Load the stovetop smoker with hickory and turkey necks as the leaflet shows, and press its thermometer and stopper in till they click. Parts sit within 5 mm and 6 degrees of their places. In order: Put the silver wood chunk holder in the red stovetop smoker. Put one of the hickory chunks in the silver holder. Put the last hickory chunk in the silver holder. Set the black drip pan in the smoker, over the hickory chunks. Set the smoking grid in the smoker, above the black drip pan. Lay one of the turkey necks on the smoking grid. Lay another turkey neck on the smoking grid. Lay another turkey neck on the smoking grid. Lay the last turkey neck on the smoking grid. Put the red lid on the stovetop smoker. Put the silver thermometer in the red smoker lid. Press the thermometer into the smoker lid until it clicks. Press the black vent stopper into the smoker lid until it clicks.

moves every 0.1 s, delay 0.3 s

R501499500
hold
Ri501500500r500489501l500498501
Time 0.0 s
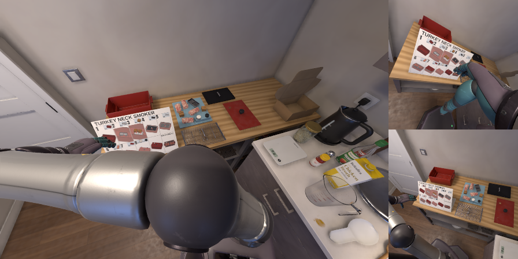C552 R414605302500600500514500599096t515488623i521606624m504606625r487607622l472604602e499537261

Ri502500500m501500500r500458494l502476507
Rm502500500r502436467l506446496
Rm502500500r503447447l507438468
Ri501500500r502475452l504460454
hold
Rl501500485
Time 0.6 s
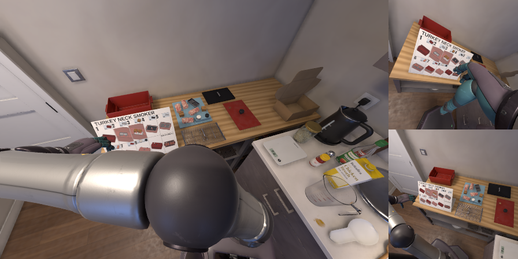C552 R414605302500600500514500599096t515488623i523605624m505606625r488565615l474579609e499537261

Rt500501500i500499500m500499500r500500497l501500494
R505494501t500512501i500485501m500488500l501500496
R509484504500501500500
R523483511500503500500t500513501m500488500
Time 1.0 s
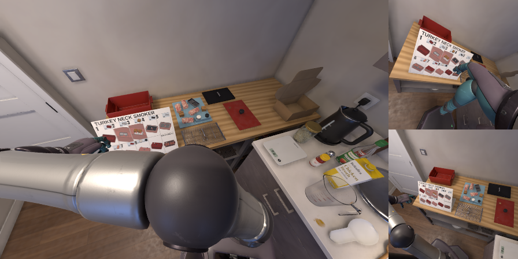C552 R414605302500600500514500599096t515488623i524605624m506606625r490540567l478539564e499537261

R539491520500506500500t500505500m500495500
R554504528500508500500m500499500
R563514532500509500500t500511500i500495500m500496499r500500499l500500499
R566519534500510500500t500501500i500499500m500498500r500500501l501500500
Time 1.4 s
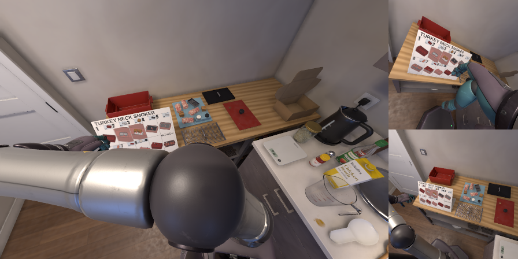C552 R416602303500600500514500599078t515500624i524591625m506595625r490540566l479539560e501536262

R567522535500510500500i500501500r500500501
R567523535500510500500
R567523535500510500500t500498500
R568523534500510500500
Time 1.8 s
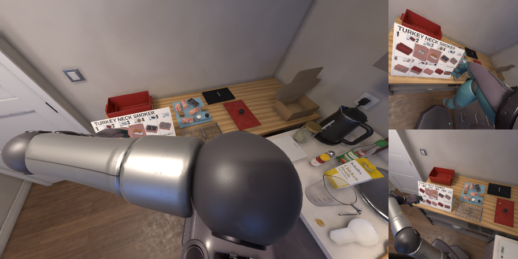C552 R432605311500600500523500597067t515508624i524588625m506590625r490540565l479539559e512531263

R567523534500510500500
R568524534500510500500
R567524534500510500500
R567523534500510500500
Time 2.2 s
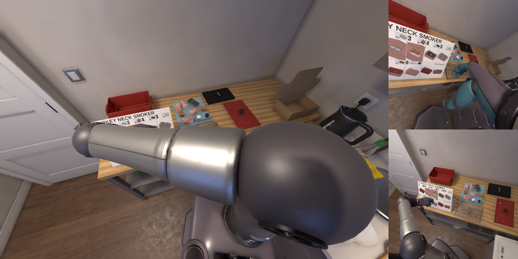C552 R452612322500600500533500594072t515503624i524590625m506591625r490540566l479539560e522528263

R567523534500510499500
R567523534500510499500
R567524534500510499500
R567523534501510500500
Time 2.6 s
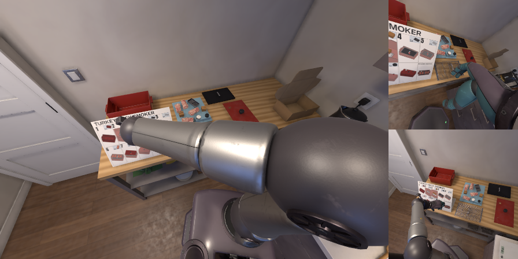C552 R472619333499600500543501590072t515503624i524590625m506591625r490540566l479539560e529527263

R567523534501509500500
R568523533501510500500
R568523534500510500500
R567523534500510500500
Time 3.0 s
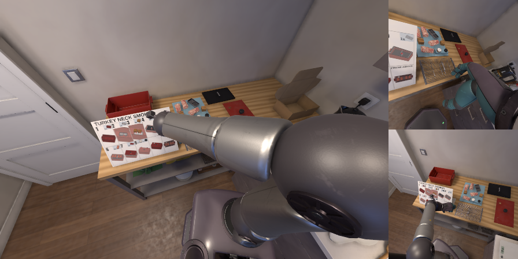C552 R492626343500600499552500586072t515503624i524590625m506591625r490540566l479539560e531527264

R567523534500510500500e480506522
R567523533501510500500
R567523533501510500500
R568523534501510500500
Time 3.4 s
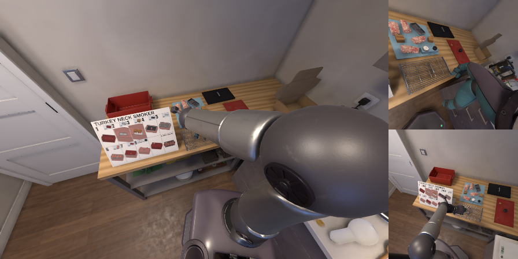C552 R512634354500600499560501580072t515503624i524590625m506591625r490540566l479539560e529528267

R568523534501510500500
R568523534501510500500
R567523534501509500500
R567523534500509499500
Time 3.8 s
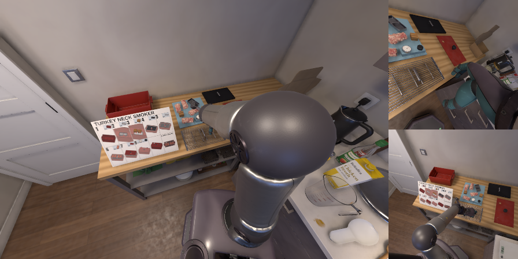C553 R532641364500600499568501573072t515503624i524590625m506591625r490540566l479539560e523530276

R567523534500510499500
R567523533501510500500
R568523533501510500500
R567523533501510500500
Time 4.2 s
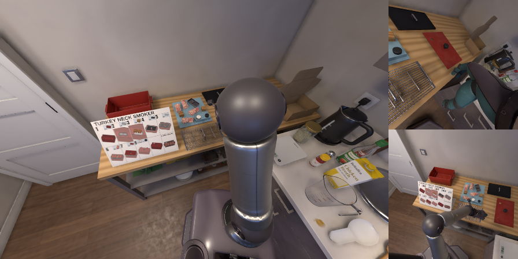C553 R552648375499600500575501566072t515503624i524590625m506591625r490540566l479539560e520535292

R568523533501510500500
R567523533501510500500
R567523533501510500500
R567523533500510500500
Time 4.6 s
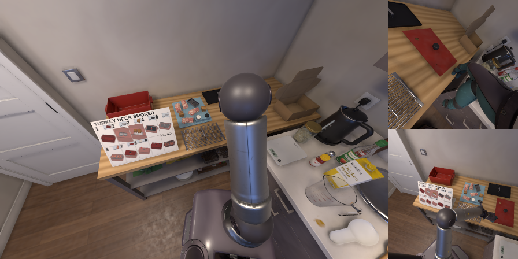C553 R572655385500600500582500558072t515503624i524590625m506591625r490540566l479539560e526543308

R566524533500510500500
R567524534501510500500e547542535
R566524534501509500500
R565523533501509500500
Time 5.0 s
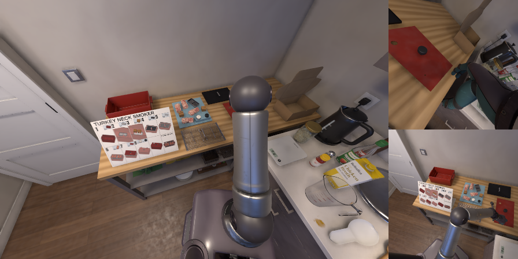C553 R592662396500600500587500549072t515503624i524590625m506591625r490540566l479539560e536553321

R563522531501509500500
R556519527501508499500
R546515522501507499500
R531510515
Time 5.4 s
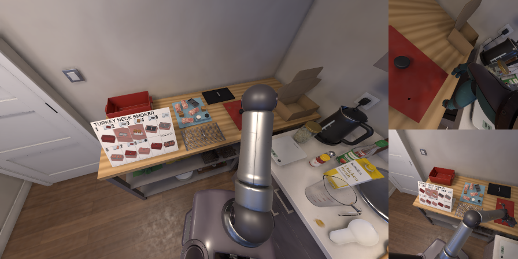C553 R612670406499600500592501540072t515503624i524590625m506591625r490540566l479539560e550566331

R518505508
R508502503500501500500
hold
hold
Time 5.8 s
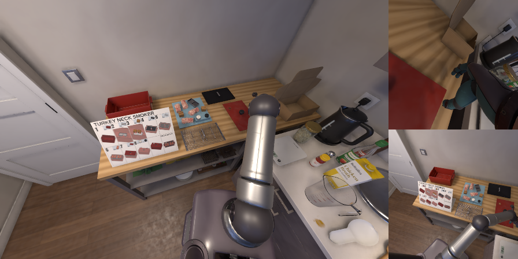C553 R627676414500600500595500532072t515503624i524590625m506591625r490540566l479539560e561580336

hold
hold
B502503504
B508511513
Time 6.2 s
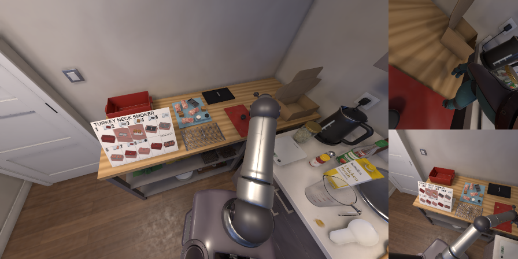C553 R629676415500600500595500532072t515503624i524590625m506591625r490540566l479539560e563582337

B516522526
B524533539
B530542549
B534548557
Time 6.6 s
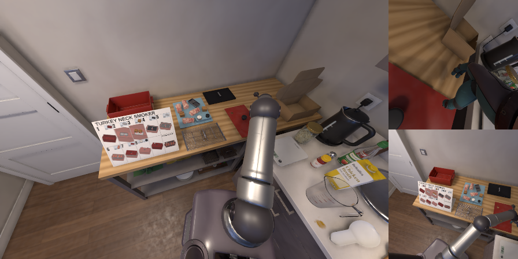C552 R629676415500600500595500532072t515503624i524590625m506591625r490540566l479539560e562582338

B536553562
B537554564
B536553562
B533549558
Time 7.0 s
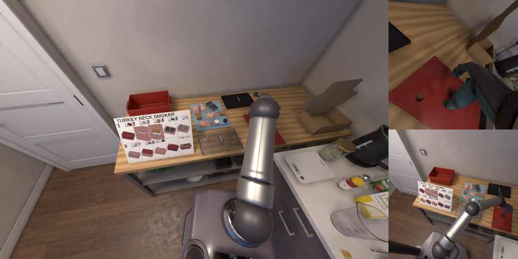C553 R628677415500600500595500532072t515503624i524590625m506591625r490540566l479539560e562583337

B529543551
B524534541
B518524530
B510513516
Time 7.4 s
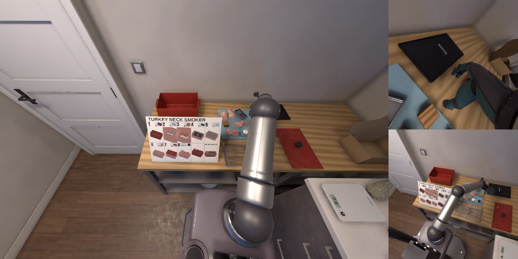C553 R629676415500600500595500532072t515503624i524590625m506591625r490540566l479539560e563582336

hold
hold
hold
hold
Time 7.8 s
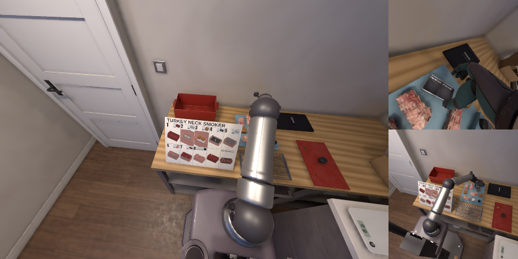C553 R630676414500600500595500532072t515503624i524590625m506591625r490540566l479539560e564582336

hold
hold
hold
hold
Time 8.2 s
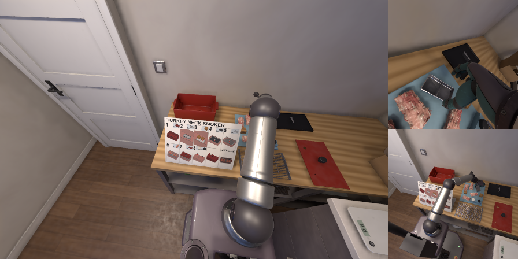C553 R629676415500600500595500532072t515503624i524590625m506591625r490540566l479539560e563582337

R495502504
R491506509
R491511509
R494515506
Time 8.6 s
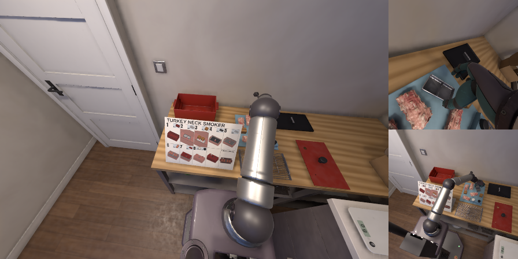C553 R629676415500600500595500532072t515503624i524590625m506591625r490540566l479539560e563582337

R498520502
R499524500
R500526499
R500524499
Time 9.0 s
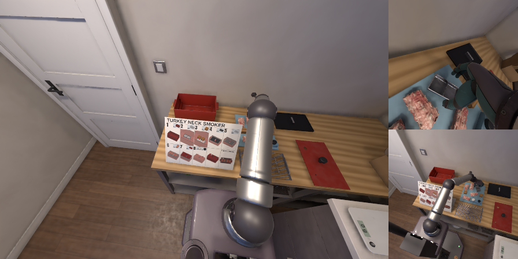C553 R627680418500600500595500532072t515503624i524590625m506591625r490540566l479539560e562585338

R500517499
hold
hold
Rt500506500i500494500m500494500
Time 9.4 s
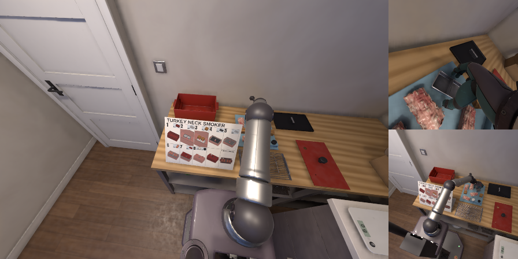C553 R627687418500600500595500532072t515503624i524590625m506591625r490540566l479539560e562591340

R500500499t500512500i500488500m500488500
Rt500512500i500488500m500488500
Rt500511500i500488500m500488500
Rt500510500i500490500m500490500
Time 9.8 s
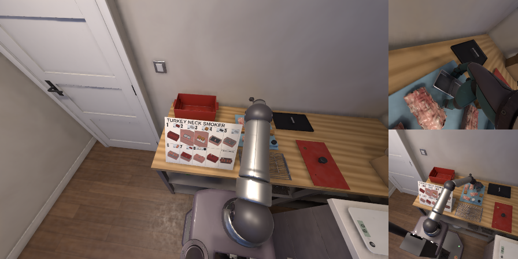C553 R627689418500600500595500532067t515506624i524588625m506588625r490540566l479539560e562592340

Rt500506499i500498499m500498499r500500499l500500499
Rt501515498i499496499m500496498r500500497l500500497
Rt502523496i499493499m500493497
Ri499491499m500491498r500500497
